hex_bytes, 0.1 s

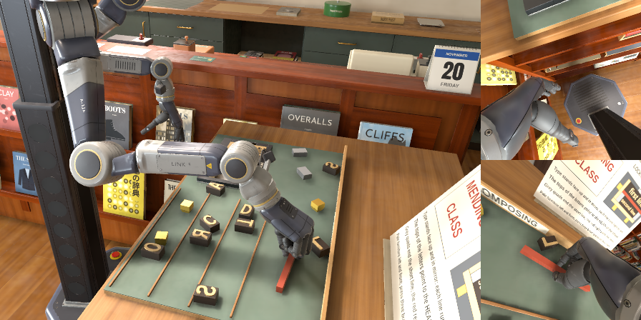R 128 614 661, 3 100 -1, 93 -3 -36, 2, tips 15 34 125, 16 59 126, 7 43 74, -10 40 66, -22 39 59. L -249 655 1224, -53 82 -19, -84 -54 2, 96, tips 15 12 123, 21 -106 124, 4 -106 125, -13 -107 122, -28 -104 102. Base. Camera 645, 1 51 86, 100 -3 0

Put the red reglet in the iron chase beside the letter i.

800800800800800800FFF8008397EA8057C87EA8017F97EE8008007F2800800800800800800800800800000800800800800800800800800800800800800800800800800800800
